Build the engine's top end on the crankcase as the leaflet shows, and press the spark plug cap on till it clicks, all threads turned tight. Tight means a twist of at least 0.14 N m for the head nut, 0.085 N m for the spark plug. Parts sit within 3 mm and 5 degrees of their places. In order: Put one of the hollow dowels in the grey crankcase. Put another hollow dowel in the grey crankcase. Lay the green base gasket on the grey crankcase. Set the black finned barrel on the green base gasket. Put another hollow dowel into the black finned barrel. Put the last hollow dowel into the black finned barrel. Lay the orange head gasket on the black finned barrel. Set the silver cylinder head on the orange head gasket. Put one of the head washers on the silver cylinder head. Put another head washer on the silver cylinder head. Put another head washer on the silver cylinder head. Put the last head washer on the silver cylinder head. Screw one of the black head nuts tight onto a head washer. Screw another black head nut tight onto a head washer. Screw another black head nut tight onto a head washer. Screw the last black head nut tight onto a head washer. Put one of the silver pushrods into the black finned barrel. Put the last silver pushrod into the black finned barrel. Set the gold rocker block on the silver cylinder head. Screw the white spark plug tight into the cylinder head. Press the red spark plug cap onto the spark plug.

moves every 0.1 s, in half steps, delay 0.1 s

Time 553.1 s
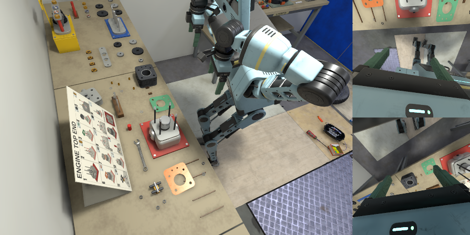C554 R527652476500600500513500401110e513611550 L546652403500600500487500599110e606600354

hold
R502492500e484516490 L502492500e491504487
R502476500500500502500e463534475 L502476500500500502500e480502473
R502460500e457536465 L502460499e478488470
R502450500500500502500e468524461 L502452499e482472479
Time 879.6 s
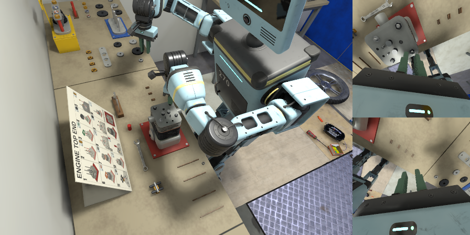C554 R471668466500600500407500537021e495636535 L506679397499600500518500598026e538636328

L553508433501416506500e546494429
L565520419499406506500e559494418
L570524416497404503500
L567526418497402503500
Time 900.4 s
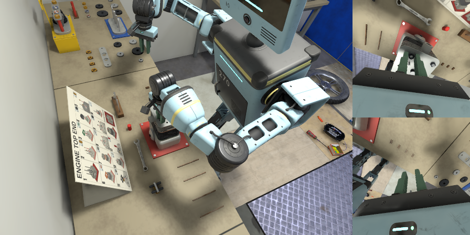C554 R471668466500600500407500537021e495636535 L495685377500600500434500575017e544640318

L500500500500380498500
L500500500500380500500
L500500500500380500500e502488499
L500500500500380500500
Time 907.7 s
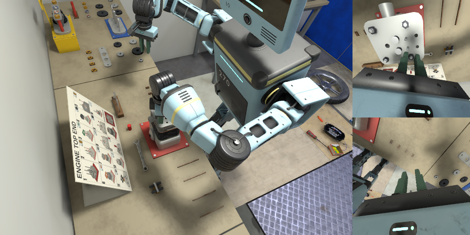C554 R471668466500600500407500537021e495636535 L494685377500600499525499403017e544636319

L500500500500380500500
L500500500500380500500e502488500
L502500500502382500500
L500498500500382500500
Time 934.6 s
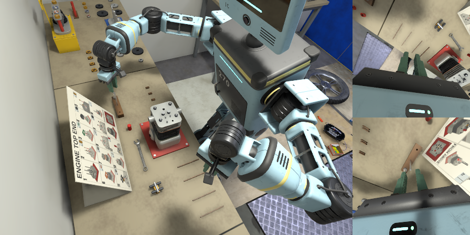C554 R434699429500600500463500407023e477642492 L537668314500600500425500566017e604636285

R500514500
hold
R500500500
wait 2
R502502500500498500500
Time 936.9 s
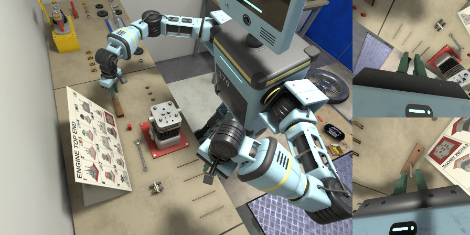C554 R434708429500600500464500407023e477646493 L537668314500600500425500566017e604636285

hold
hold
hold
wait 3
R500482500
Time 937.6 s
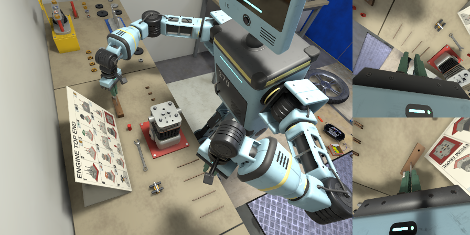C554 R434708429500600501464501407004e477646492 L537668314500600500425500566017e604636285

R500462500
R502438500e501464502
R504418499
R512398493
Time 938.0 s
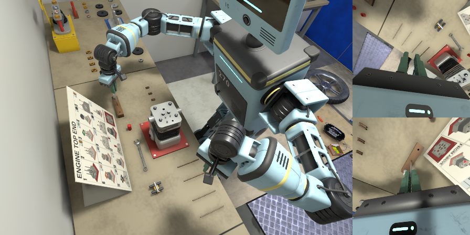C554 R434698429500600501463501407004e478639493 L537668314500600499425500566017e604636285

R525390481500498500500
R543390467
R562398457
R577412447
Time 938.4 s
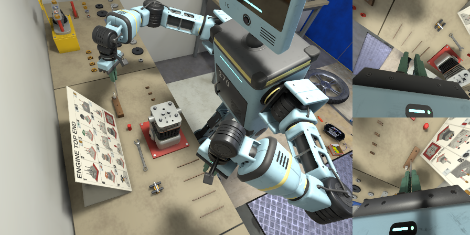C554 R439678425499600500464500407004e478632491 L537668314500600499425500566017e604636285

R585426438
R593440432e508460457
R597452431e511462455
R602460428e511470447
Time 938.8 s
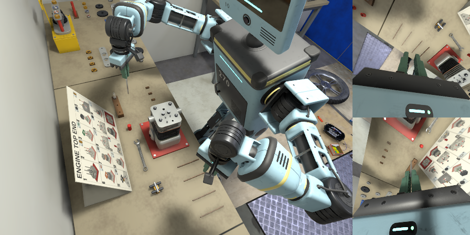C554 R460660411499600500464500407004e481621482 L537668314500600500425500566017e604636285

R604468426e514472444
R604478426
R603480424
R600490426
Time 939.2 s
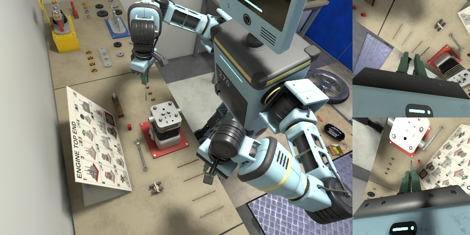C554 R482653395499600500464500407004e484615468 L537668314500600499425500566017e604636285

R595494430
R582498442
R567502452
R542508469
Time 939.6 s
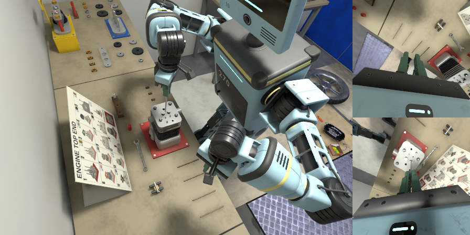C554 R501652381499600500464500407004e489613454 L537668314500600500425500566017e604636285

R525514481
R510520492
R502522499
hold
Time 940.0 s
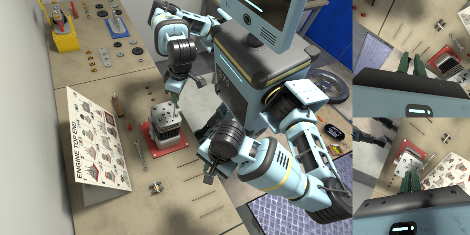C554 R506656377500600500464500407004e490614451 L537668314500600500425500566017e604636285

R500504500
R500500500
Re501494502
hold
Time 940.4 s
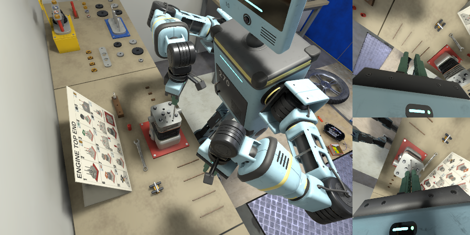C554 R506657377500600500464500407004e490614451 L537668314500600500425500566017e604636285

hold
hold
R500502500
R500504502
R500508502
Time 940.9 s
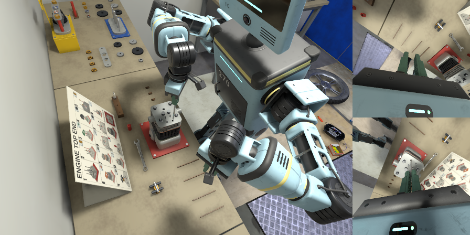C554 R506657377500600500464499407004e490614452 L537668314500600499425500566017e604636285

R500510502
R498512500
R498510500
R500510500
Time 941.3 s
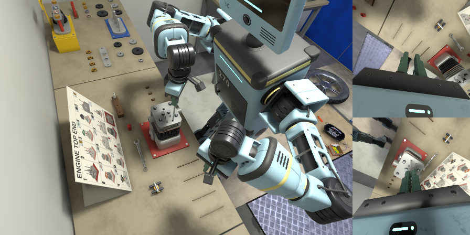C554 R506659378500600500464500407004e489615452 L537668314500600500425500566017e604636285

R500510500
R500512500
R500512500
R500512500
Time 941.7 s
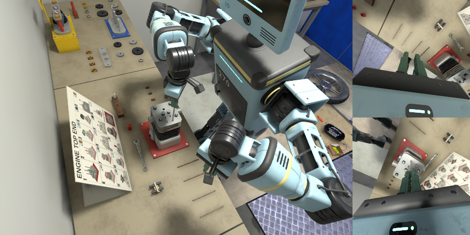C554 R506662378500600500464499407004e489616452 L537668314500600500425500566017e604636285

R500512500
R500510500
R500510500
R500512500
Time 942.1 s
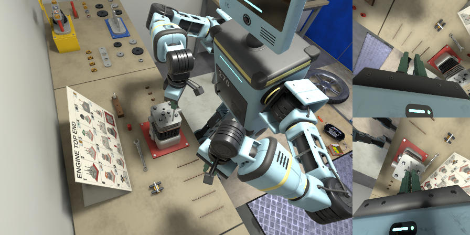C554 R506664378500600500464499407004e488617452 L537668314500600500425500566017e604636285

R500512500
R500510500
R500510500
R500512500
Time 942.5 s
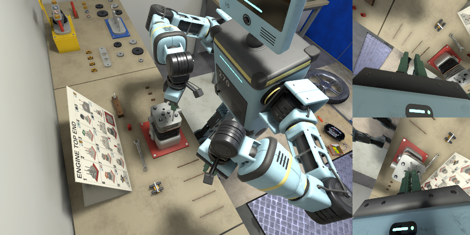C554 R506666378500600500464499407004e488619452 L537668314500600500425500566017e604636285

R500512500
R500512500
R500510500
R500510500
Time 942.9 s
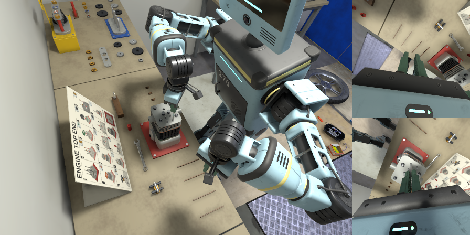C554 R506669378500600500464500407004e487620452 L537668314500600500425500566017e604636285

R500510500
R500512500
R500512500
R500512500
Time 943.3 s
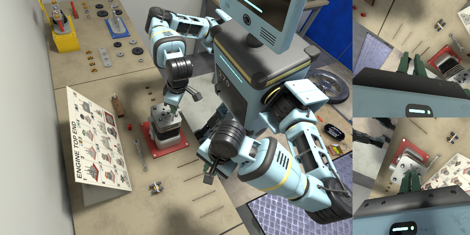C554 R506671378500600500464499407004e487621452 L537668314500600500425500566017e604636285

R500512500
R500512500
R500510500
R500510500
